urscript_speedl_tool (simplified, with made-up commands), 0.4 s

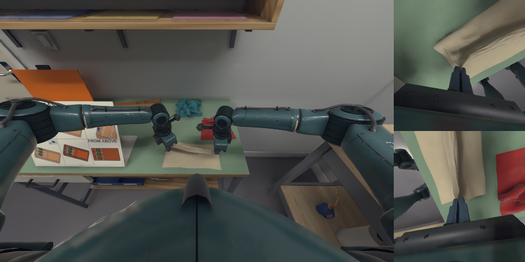R 93 511 339, -1 100 0, 5 0 100, 2. L -134 512 354, -1 100 0, 66 1 -75, 3. Base. Head 0 48. Camera 575, 0 74 67, 100 0 0

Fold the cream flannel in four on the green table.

right: speedl(in_tool([-0.005, -0.025, 0.032, 0.00, 0.00, 0.00]), a=5)
right: rq_move(254)
left: speedl(in_tool([-0.030, 0.026, 0.033, 0.00, 0.00, 0.00]), a=5)
left: rq_move(249)
set_base([0.000, 0.000, 0.000])
set_head([0.00, 0.00])
